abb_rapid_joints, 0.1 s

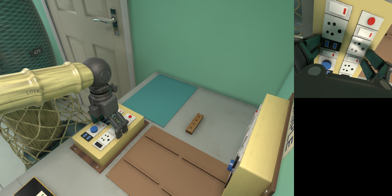R joints 102 46 69 121 -89 -75 -2, 618 -139 828, 0 0 -100, 97 -26 0, 112. Torso joints 568. Camera 924 -485 1321, -31 70 -64, 93 37 -4
MoveAbsJ [101.8,46.1,68.8,120.8,-89.4,-74.9,-1.9], vmax, fine, tool0;
g_MoveTo 112.0;
Set_torso [568.4];

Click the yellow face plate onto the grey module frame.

MoveAbsJ [101.7,46.1,68.2,121.0,-89.8,-74.5,-1.7], vmax, fine, tool0;
Set_torso [566.7];
